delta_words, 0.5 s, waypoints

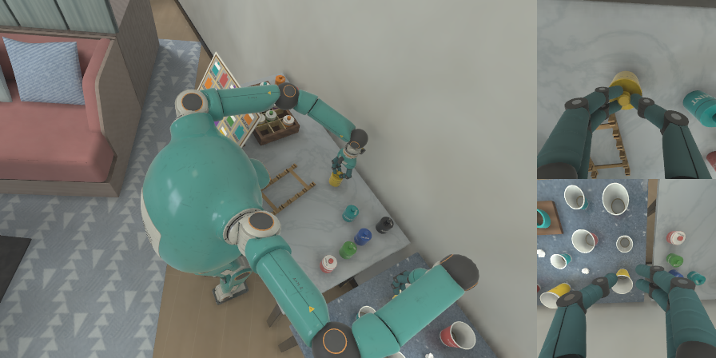R 451 861 180, -1 100 -1, -47 0 88, 25, tips 0 -21 145, 12 20 147, -12 20 147. L 403 1105 726, 0 100 1, 46 1 -89, 9, tips 0 13 145, 12 -13 146, -12 -13 147. Base. Camera 1970, 8 85 52, 100 -9 0

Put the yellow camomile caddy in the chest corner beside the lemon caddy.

R right 0t500499499i500500500m500500500 L left 84 up 40 away 65 cw 5 close 9t500490496i500508497m500508497
